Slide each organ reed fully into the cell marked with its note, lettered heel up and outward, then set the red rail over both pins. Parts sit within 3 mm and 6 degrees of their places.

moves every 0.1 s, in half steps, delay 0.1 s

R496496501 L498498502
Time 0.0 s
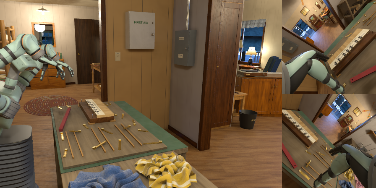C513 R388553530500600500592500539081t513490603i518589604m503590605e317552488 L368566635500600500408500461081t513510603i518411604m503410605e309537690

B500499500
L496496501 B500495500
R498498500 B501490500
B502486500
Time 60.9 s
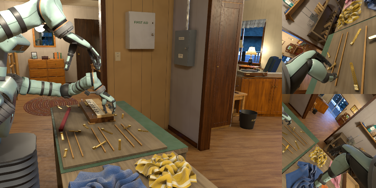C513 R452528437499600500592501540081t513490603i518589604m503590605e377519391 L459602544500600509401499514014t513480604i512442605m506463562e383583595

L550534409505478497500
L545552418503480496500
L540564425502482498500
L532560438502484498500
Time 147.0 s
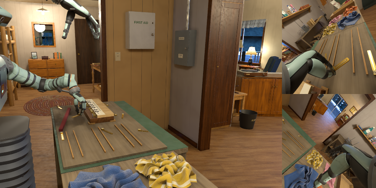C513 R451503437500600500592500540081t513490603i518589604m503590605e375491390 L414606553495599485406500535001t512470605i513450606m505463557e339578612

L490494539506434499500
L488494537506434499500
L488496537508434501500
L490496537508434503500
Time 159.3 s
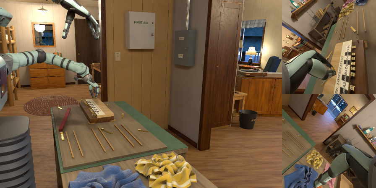C513 R451503437500600500592500540081t513490603i518589604m503590605e375491390 L417598619499600498409500541001t513471604i513451606m505463556e326534627

L407504510496566501500
L409510510497564504500e469508503
L416518509497560504500e482502501
L430538506497548504500e492514501
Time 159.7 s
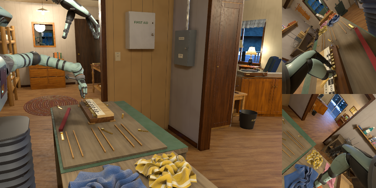C513 R451503437500600500592500540081t513490603i518589604m503590605e375491390 L400599621497600497434500575001t513471604i513451606m505463556e319536628

L447558504498536502500
L465568503500522502500
L480568499500510502500
L490550498
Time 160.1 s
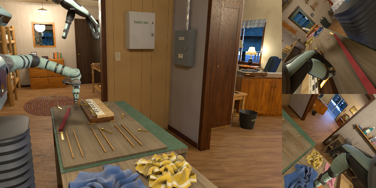C513 R451503437500600500592500540081t513490603i518589604m503590605e375490390 L388611622495600497458501591001t513471604i513451606m505463556e318541628

L494528497
L496510497
hold
hold
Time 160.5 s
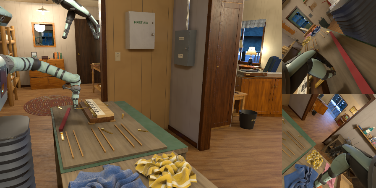C513 R451503437500600500592500540081t513490603i518589604m503590605e375490390 L387619622495600497459501591001t513471604i513451606m505463556e319545628

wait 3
L498498498
hold
L498496498
hold
hold
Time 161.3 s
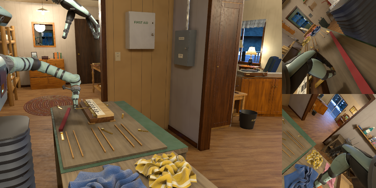C513 R451503437500600500592500540081t513490603i518589604m503590605e375490390 L387619621495600497459500591001t513471604i513451606m505463556e319545628

Lt502493498m500500499
L502496500
L508496501500498500500e504510499
L514496504500496500500e506516499
L517496509e513516496
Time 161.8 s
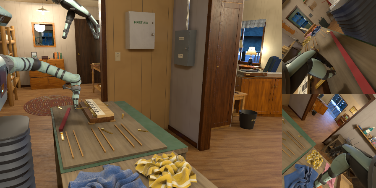C513 R451503437500600500592500540081t513490603i518589604m503590605e375490390 L388618621495600497459501591002t514471604i513451606m506463555e320546628

L519494509e517514496
L519496507e519514495
L513500506e517514496
Le507504497
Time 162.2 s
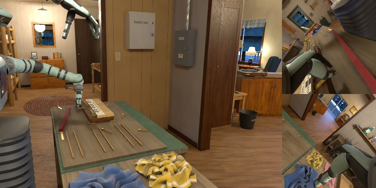C513 R451503437500600500592500540081t513490603i518589604m503590605e375491390 L392618623494600497458501591002t514471604i513451606m506463555e323549627

L500496500
hold
Lt498493498
L494498497
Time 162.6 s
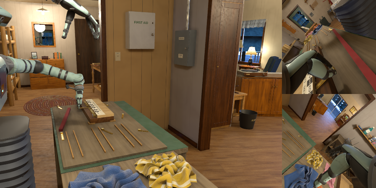C513 R451503437500600500592500540081t513490603i518589604m503590605e375490390 L393618624495600497458501591001t515471604i513451606m506463555e324550627

L485498494
L477498490502498500500
L476496488
L479496491
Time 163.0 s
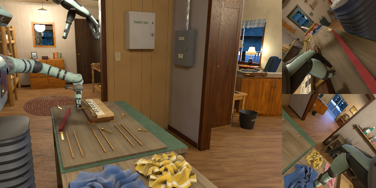C513 R452503437500600500592500540081t513490603i518589604m503590605e375490390 L391618623495600498457500590001t513471604i513451606m506463555e321549627

hold
hold
hold
L504496501
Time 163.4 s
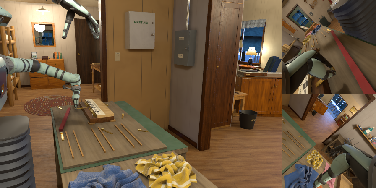C513 R451503437500600500592500540081t513490603i518589604m503590605e375490390 L388618622495600498457500590001t513471604i513451606m506463555e318548627

L508496503
L511496506500498500500
L515496506
L517498507
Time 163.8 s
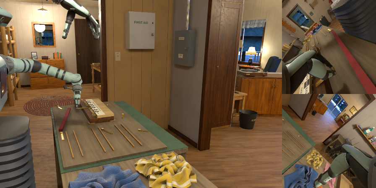C513 R451503437500600500592500540081t513490603i518589604m503590605e375490390 L390618623494600498456500590001t513471604i513451606m506463555e320548627

L517498507
L510496503
hold
L498496498500500498500
